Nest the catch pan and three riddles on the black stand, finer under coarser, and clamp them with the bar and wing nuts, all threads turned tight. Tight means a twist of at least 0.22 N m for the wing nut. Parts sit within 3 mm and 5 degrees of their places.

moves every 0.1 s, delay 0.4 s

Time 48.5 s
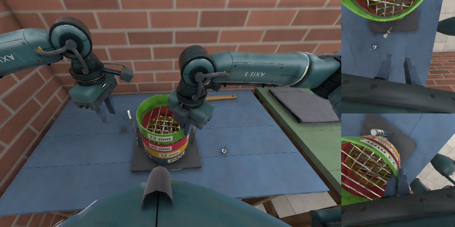C546 R508588311498600502575503434004e585537310 L452577319500600499479499402028e385531285 E496546

hold
R500501500500500500500
hold
hold
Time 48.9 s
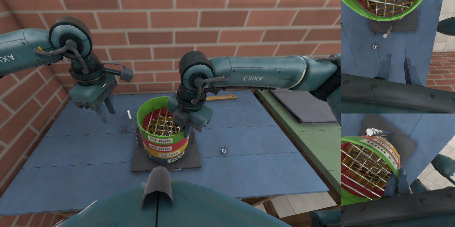C546 R508590311498600502575503434004e585538310 L452577319500600499479499402028e385531285 E496546

R500492500
R501483501
R501475501500500499500
R501471500
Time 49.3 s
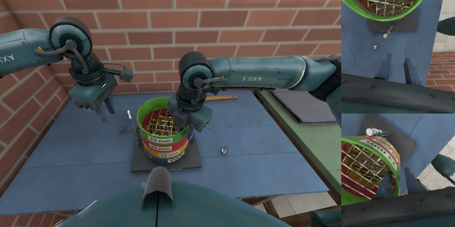C546 R508590311498600502575503434028e585538310 L452577319500600499479499402028e385531285 E496546

R500474500499500499500
R500482499
R500491499499500499500
R500497500
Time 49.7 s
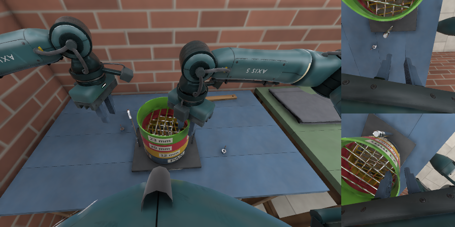C546 R509584312499600502575502434028e585535310 L452577319500600499479499402028e385531285 E496546

hold
hold
B500499502
B499496510
